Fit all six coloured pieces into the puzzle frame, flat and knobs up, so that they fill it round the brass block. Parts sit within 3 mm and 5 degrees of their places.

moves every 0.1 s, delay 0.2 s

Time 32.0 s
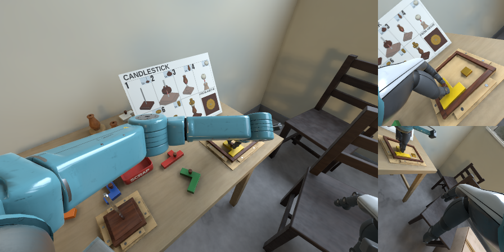C542 R588600272500600500545500589096t515488623i521606624m504606625e595604204 L545619350513599507549500413004t516466625i516441626m507455562e478571316 E530542

L500496500t501503500i500497500
L500489500t500506499i500493499m500501504
L500480500500502500500m500500505e498488506
L498474501500510501500t499503500i499496500m500503506
L497472502499519501500m499501506
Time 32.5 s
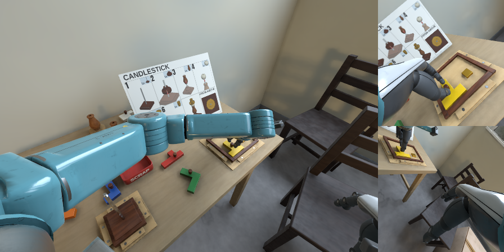C542 R588600272500600500545500589096t515488623i521606624m504606625e595604204 L545617350513599507549500413009t517470625i516437626m507455563e478571316 E530542

L495474503499527501500t499500500m499500504
L494478503500532501500m499499504
L494482503500534501500m500500502
L493484502500535502500m500500503e464487510
L491484501500535502500e464486508
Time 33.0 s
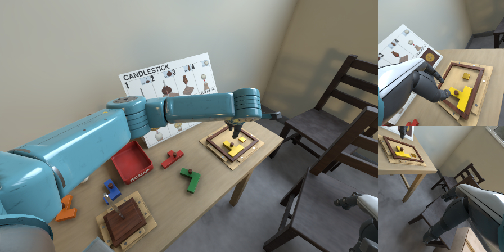C542 R588600272500600500545500589096t515488623i521606624m504606625e595604204 L543604351513599502513500401013t515473624i515433626m506456571e466563323 E530542

L489486499500535501500m500500502e464489505
L487490496500535501500
L485494492500535501500
L485499490500535501500
L485503489501535501500t500501500i500500499
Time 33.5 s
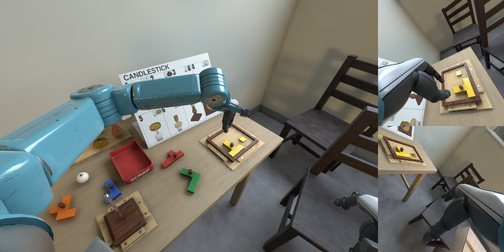C542 R588600273500600500545500589096t515488623i521606624m504606625e595604204 L537596350509600495449500414013t515473624i515433626m506457574e448558327 E530542

L485506487501535501500
L485508486501535501500
L485509486502535501500i500499500
L485510485502535501500
L484510484502535501500
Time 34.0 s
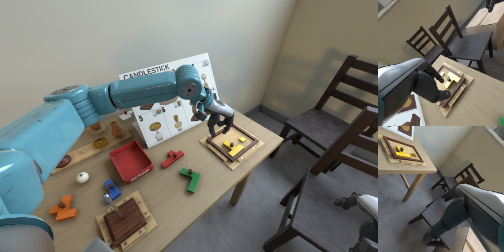C542 R588600272500600500545500589096t515488623i521606624m504606625e595604204 L529598344503600494407500463014t515474624i515433625m506456574e434558325 E530542

L483509484502536500500
L481509483502536500500e496502499
L479509481502535500500
L475510478502532499500
L471512475501527499500
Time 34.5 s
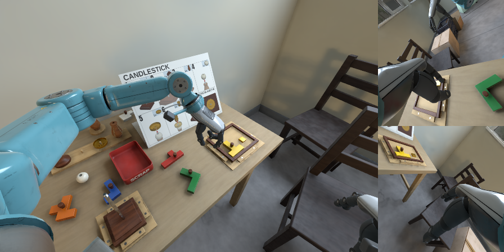C542 R588600272500600500545500589096t515488623i521606624m504606625e595604204 L518603334499600498406500534014t515474624i515433625m506456574e430560324 E530542

L472516476501517500500
L477518480
L486517487500502501500
L494514494
L498508498
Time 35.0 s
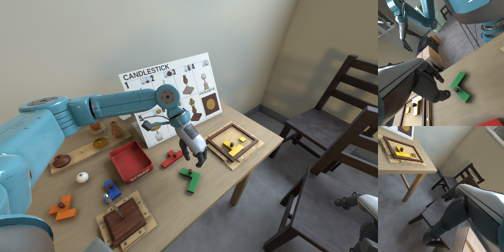C542 R588600272500600500545500589096t515488623i521606624m504606625e595604205 L506610323501600501422500563014t515474624i515433625m506456574e421562320 E530542

L499503500
hold
hold
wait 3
L500506501
L500513502
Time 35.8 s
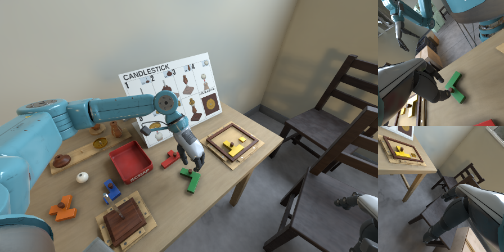C542 R588600272500600500545500589096t515488623i521606624m504606625e595604205 L504613321500600500423500563014t515474624i515433625m506456574e420563319 E530542

L500516502
L500514501t500498500i500501500
L500512500t500497500i500502500
L500509500t500498500i500501500
L500505500t500496500i500504500e500498500
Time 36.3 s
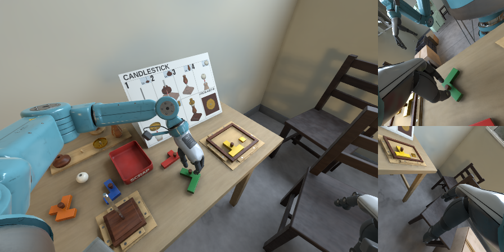C542 R588600272500600500545500589096t515488623i521606624m504606625e595604204 L504619322500600500423500563014t515474624i515433625m506456574e420566319 E530542

L500503500t500496500
Li500504500
Lt500496500i500504500
Lt500496500i500504500
Li500504500
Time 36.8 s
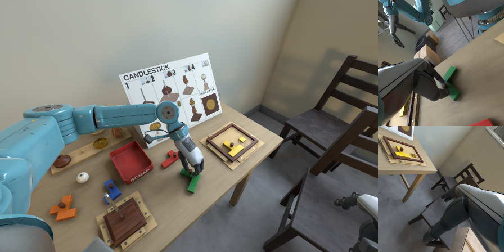C542 R588600273500600500545500589096t515488623i521606624m504606625e595604204 L504623322500600500423500563007t515469624i516437625m506457574e421566319 E530542

Lt500496500i501504500
Lt500498499i500503499
Lt500494498i501506498m500500498
Lt500492497i501508497m500500497
L500499500t500491497
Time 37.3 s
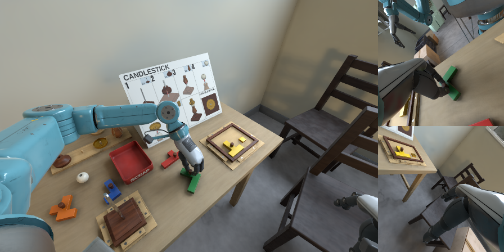C542 R588600273500600500545500589096t515488623i521606624m504606625e595604204 L504622322500600500423500563002t515466625i516441626m506457574e421566319 E530542

L500490500t501491497i502509497m500500497
L501480501500499500500t501491497m500500497
L504470505500495500500m500500497
L508465511500489500500m500500497
L516470523499479500500i501510497m500500497
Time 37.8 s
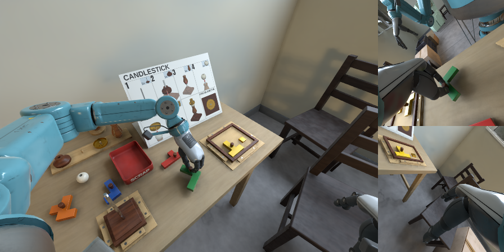C542 R588600273500600500545500589096t515488623i521606624m504606625e595604204 L505617323500600500422500562001t515465624i516441625m506456570e420565319 E530542

L525481536499471500500m500500497
L531491543500467500500
L533496546501466500500m500500497e523496509
L533499547501466499500e526495509
L532500546501467499500
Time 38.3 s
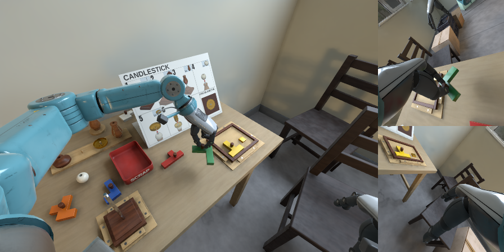C542 R588600272500600500545500589096t515488623i521606624m504606625e595604204 L516605339499600499402500520001t515465624i516441625m506456566e426561322 E530542

L531501544501469500500t501490498m500499498
L529504541501474500500
L521514529501484500500
L511523516501492500500
L504523507
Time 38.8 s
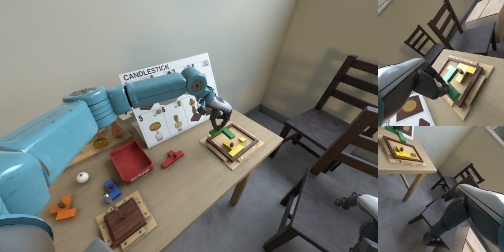C542 R588600272500600500545500589096t515488623i521606624m504606625e595604204 L533606362500600499406499466001t515465624i516441625m506455563e443559326 E530542

L501517502
L500509500
hold
hold
hold
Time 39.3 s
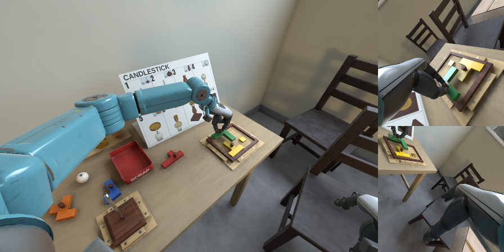C542 R588600272500600500545500589096t515488623i521606624m504606625e595604204 L535615365500600500407500462001t515465624i516441625m506455563e448563325 E530542

hold
Lt502491497
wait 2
L500500500500499499500
L500502499500497497500
L499503499500497497500
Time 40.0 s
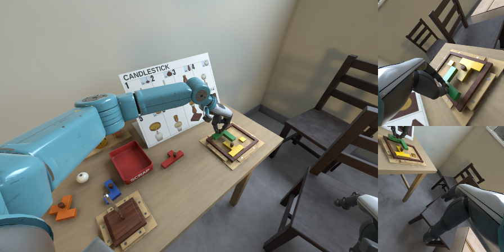C542 R588600272500600500545500589096t515488623i521606624m504606625e595604204 L534615365500600500407500462001t516465624i516441625m506455563e448563325 E530542

L499504500
L500505500
L500505500
L500504500
L500504500
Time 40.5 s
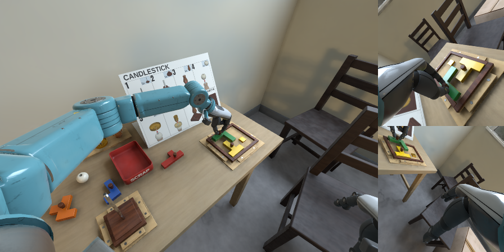C542 R588600272500600500545500589096t515488623i521606624m504606625e595604204 L534617365503600500409503459001t516465624i516441625m506455562e446565325 E530542

L499505500
L498505500500501500500
L497504501500502500500
L498502501
hold
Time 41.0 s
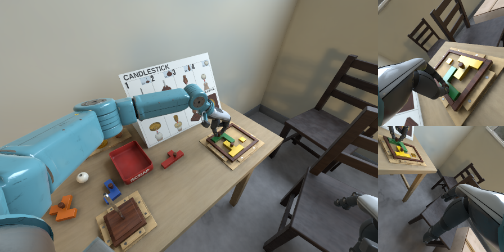C542 R588600272500600500545500589096t515488623i521606624m504606625e595604204 L534619365503600500408503460001t516465624i516441625m506455562e446566324 E530542

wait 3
Lt501493498i501507498
L500499500t500498499i500502499
L500498500t500501500i500499500
Lt500501500i500499500
L500498500t500502500i500498500
L500497500t500503500i500498500
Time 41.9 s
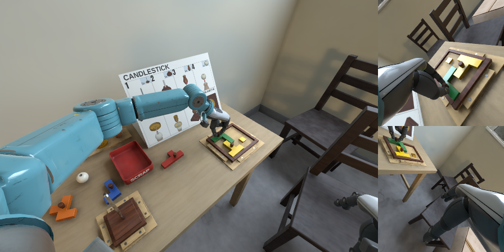C542 R588600272500600500545500589096t515488623i521606624m504606625e595604204 L534619365503600500408503461002t516465624i516441625m506455562e446566324 E530542

L500490500t500507500i499494500m500500502
L498482499500501500500t500506500m500501505
L488478493500505500500m500503506e483487503
L475480485500510500500m500501507
L462487479500518501500
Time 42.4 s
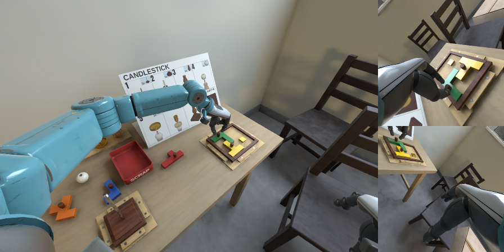C542 R588600272500600500545500589096t515488623i521606624m504606625e595604204 L533616365503600500408503461010t516470624i516436626m506455563e445564325 E530542

L454494474500526501500m500499504
L450499471500531501500
L449499470500532501500m500500502
L451499471500530502500m500500502
L455500474499527502500
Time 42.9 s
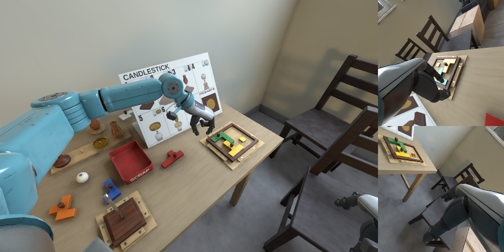C542 R588600272500600500545500589096t515488623i521606624m504606625e595604205 L513608353502600500400502498013t516473624i515433626m507457572e425561322 E530542

L463505479499520501500
L472510484499513500500
L484513491499507501500
L493512496
L498508499
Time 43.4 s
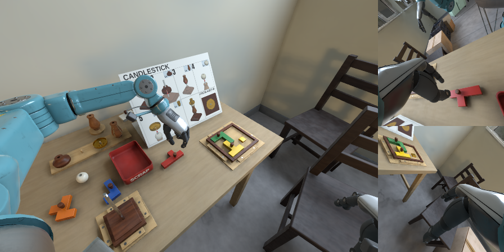C542 R588600272500600500545500589096t515488623i521606624m504606625e595604205 L491610341501600501408501539013t515473624i515433626m507457574e410559315 E530542

L500503500500500500500
hold
L500500500
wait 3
L500506502
L499513503e502501501
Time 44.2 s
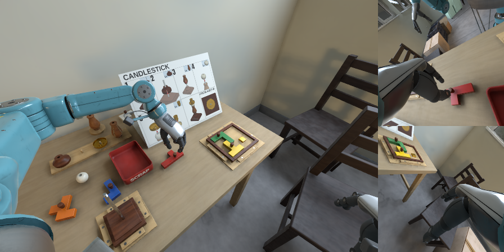C542 R588600272500600500545500589096t515488623i521606624m504606625e595604205 L490613340500600500409500541013t515473624i515433626m507457574e409560315 E530542

L499516502
L500514501t500499500i500502500
L500513500i500501500
L500510500t500497500i500504500
L500506500t499495500i500506500
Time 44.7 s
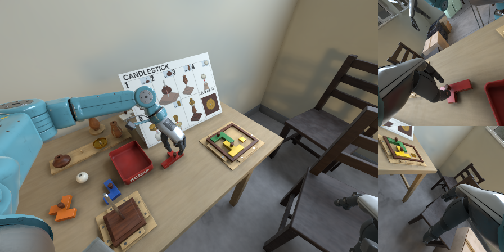C542 R588600272500600500545500589096t515488623i521606624m504606625e595604205 L489619341500600500409500541013t515473624i515433626m507457574e410561315 E530542

Li500506500
Lt500496500i501507500
L500500500t500496500i501507500
Lt500496500i501507500
Lt500499500i500503499
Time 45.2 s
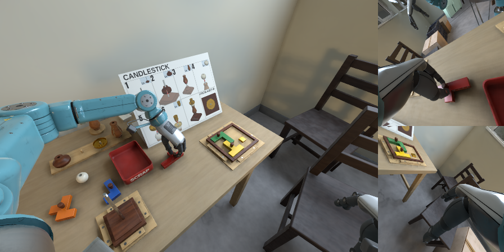C542 R588600272500600500545500589096t515488623i521606624m504606625e595604205 L489622341500600500409500541005t515468624i515440626m507457574e411562315 E530542

L500501500t501495498i501507497m500500499
Lt501491497i502510496m500500497
Lt501489496i502511496
Lt501488496m500500497
L500498500t501489497m500500497
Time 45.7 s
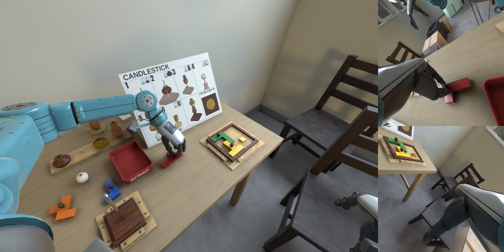C542 R588600272500600500545500589096t515488623i521606624m504606625e595604205 L489622341500600500409500541002t515467624i516444626m507457573e411562315 E530542

L500489500m500500497
L500478500i502511496m500500497
L503468501
L509463504500498500500m500500497
L527469511500489500500
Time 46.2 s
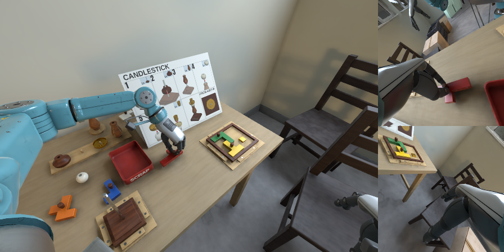C542 R588600272500600500545500589096t515488623i521606624m504606625e595604205 L489618341500600500409500541001t515467624i516444626m507456568e410561315 E530542

L544479519500480500500
L551490522500472500500m500499497e531498515
L551496522500467500500
L550499521500465499500
L550500521501464499500
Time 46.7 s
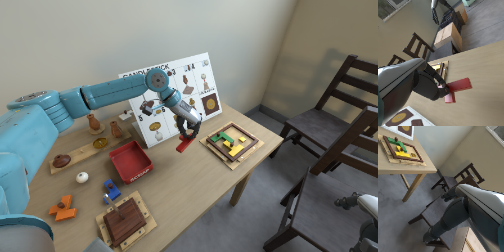C542 R588600272500600500545500589096t515488623i521606624m504606625e595604204 L506604348500600500401500515002t515467624i517444626m507456565e420558321 E530542

L551500522501464500500
L551500522501464500500
L550501521501464499500
L550501522501465499500
L550503522501468500500
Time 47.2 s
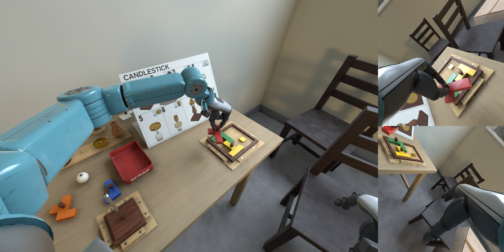C542 R588600272500600500545500589096t515488623i521606624m504606625e595604204 L533604359499600499413499451002t515467624i517444626m507455563e443559326 E530542

L548507520501473500500
L535516514502483500500
L520524509502492500500
L508524505501497500500
L502518502
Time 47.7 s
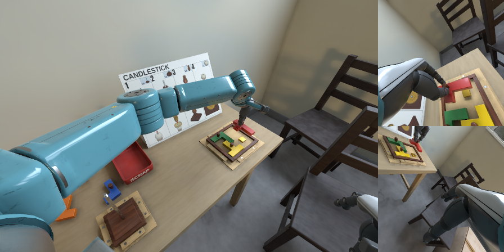C542 R588600272500600500545500589096t515488623i521606624m504606625e595604204 L556606369500600499447499416002t515467624i517444626m507455563e477558321 E530542

L500510500
L500504499501500500500t502489497
hold
hold
hold
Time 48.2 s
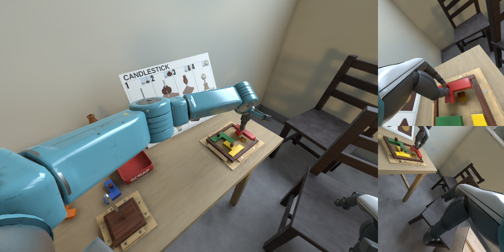C542 R588600272500600500545500589096t515488623i521606624m504606625e595604204 L560615371500600500450500413002t515467624i517444626m507455563e481561318 E530542

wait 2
L500500501
L500501502500499500500
L500502502
L500504501
L500506500
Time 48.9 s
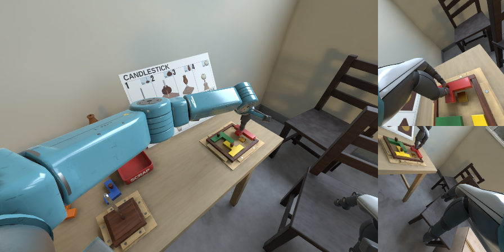C542 R588600272500600500545500589096t515488623i521606624m504606625e595604204 L560615371500600500451500413002t516467624i517444626m507455563e482561318 E530542

L500505500
L500504500500499500500
L500504500e500498501
L500505499e500499501
L500504500
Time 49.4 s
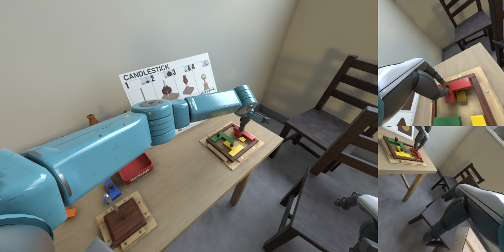C542 R588600272500600500545500589096t515488623i521606624m504606625e595604204 L560618371500600500452500412002t516467624i517444626m507455563e482562317 E530542

L501505500500499500500
L501504500
hold
hold
hold
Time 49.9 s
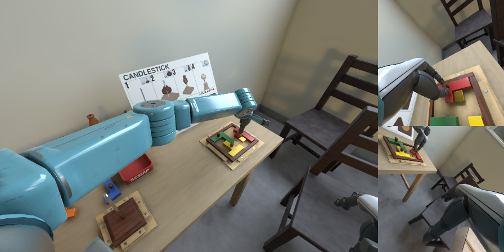C542 R588600272500600500545500589096t515488623i521606624m504606625e595604205 L560620371500600500453500412002t515467624i517444626m507455563e483562317 E530542

hold
Lt502492498i501507498
L501500500t500498499i500502499
L501499500t500501500i500499500
Lt500501500i500499500
L500498500t500502500i500498500
L499496500t500502500i500498500
L499489500t500506500i499492500m500500502
L498480499i499492500m500500504
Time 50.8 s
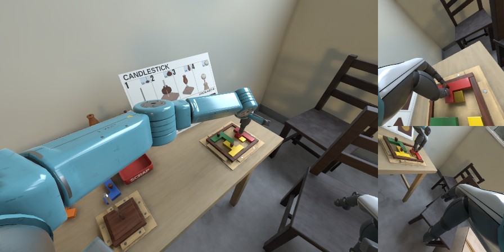C542 R588600272500600500545500589096t515488623i521606624m504606625e595604204 L560619371500600500453500412005t515469624i517442626m507455563e483562317 E530542

L488475494500502500500t500503500m500501504
L474477487500504500500m500501507
L459484480500509500500t500499500
L449490474500514500500m499499504e430500515
L445495471499519500500m499500502e427498508
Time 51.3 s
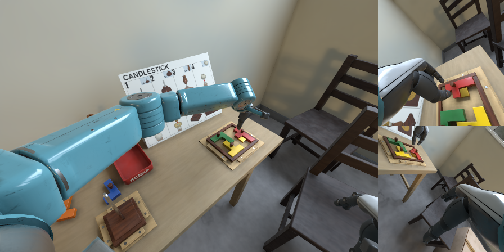C542 R588600272500600500545500589096t515488623i521606624m504606625e595604204 L555609368500600501450501413014t515474624i516434626m507456568e473560322 E530542

L444499470499524501500m500500502e428497500
L444500471499526501500m500500502e430495494
L443500471498526501500m500500502
L443501470498526501500
L444500470499527500500
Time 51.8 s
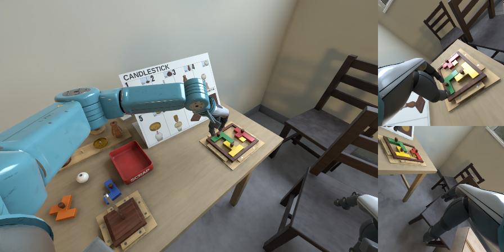C542 R588600272500600500545500589096t515488623i521606624m504606625e595604204 L526606354501600502422502437013t515473624i516433626m506456573e435559325 E530542

L444500471499527500500
L444501471499527501500t500501500i499500500
L444501471499527501500
L444501471499526501500
L444501471499526500500
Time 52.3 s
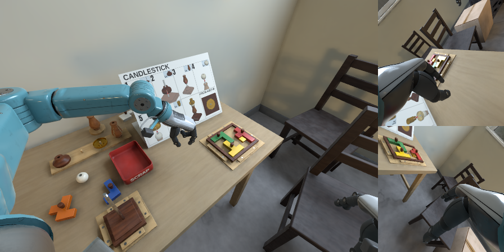C542 R588600272500600500545500589096t515488623i521606624m504606625e595604204 L496606338500600502402501481013t515473624i516433626m506457574e403552312 E530542

L444501471499527500500
L444501471499526501500
L444502471499525501500
L447503473498520501500
L451505475499515500500e486485469
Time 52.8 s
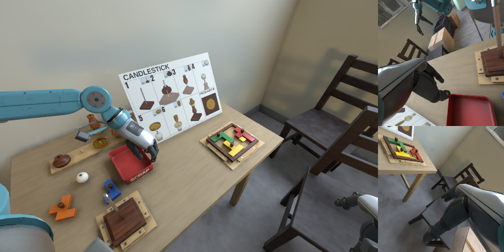C542 R588600272500600500545500589096t515488623i521606624m504606625e595604204 L466606322500600502404500529014t515474624i515433626m506457574e385542294 E530542

L459509479499510500500
L469512484499506501500
L481514491
L491513496
L496508499500500500500
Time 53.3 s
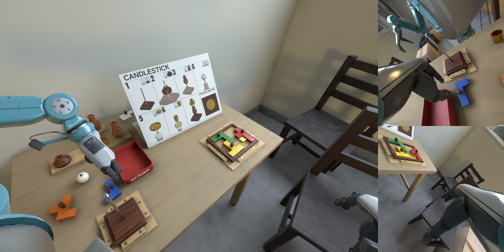C542 R588600273500600500545500589096t515488623i521606624m504606625e595604204 L442610310501600500415500552014t515474624i515433626m506457574e378534279 E530542

hold
L500500500
hold
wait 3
L500507501
L500513501
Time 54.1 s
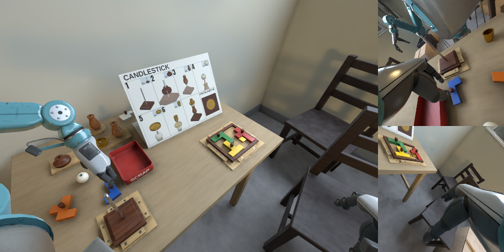C542 R588600272500600500545500589096t515488623i521606624m504606625e595604204 L440614309500600500415500552014t515474624i515433626m506457574e378534278 E530542

L500515501
L500515500t500499500i500502500
L500513500t500498500i500501500
L500509500t500497500i500504500
L500505500t500495500i501507500
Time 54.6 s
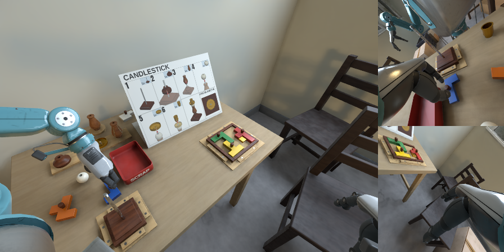C542 R588600272500600500545500589096t515488623i521606624m504606625e595604204 L440619309500600500415500552014t515474624i515433626m506457574e379535281 E530542

Lt500495500
L499501500t500495500i501507500
Lt500496500i501507500
Lt500496500i501507500
Lt500498499i500504498
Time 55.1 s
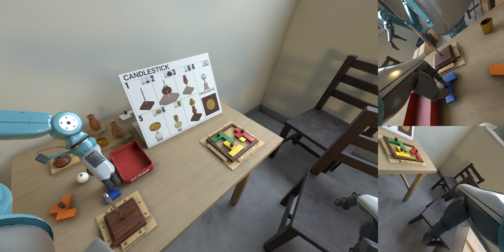C542 R588600273500600500545500589096t515488623i521606624m504606625e595604204 L440622309500600500415500553005t515469624i516440626m506456574e379536282 E530542

Lt501493498i501508497m500500498
Lt501490496i501510495m500500497
Lt501490497
Lt501489497i502510497m500500497
L501498500t501490498m500500497
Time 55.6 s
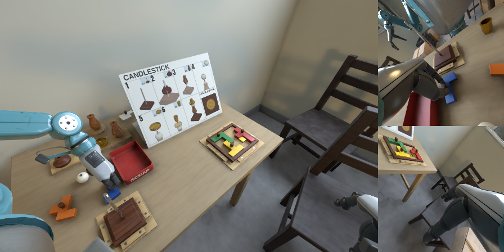C542 R588600272500600500545500589096t515488623i521606624m504606625e595604204 L439623309500600500415500552002t515467624i516443626m506456572e379536282 E530542

L501489500m500500497
L501478501
L504468503t501490497m500500497
L512463506
L529470516
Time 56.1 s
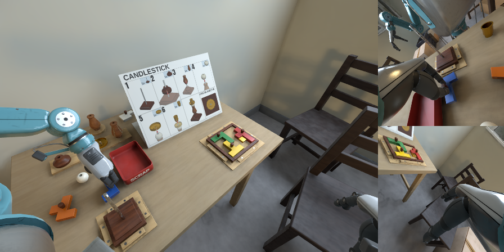C542 R588600272500600500545500589096t515488623i521606624m504606625e595604204 L440618309500600500415500552002t515467625i517443626m506456568e379535280 E530542

L546482526i501511496m500500497
L555492531
L558496531
L558496530m500499498
L559495529
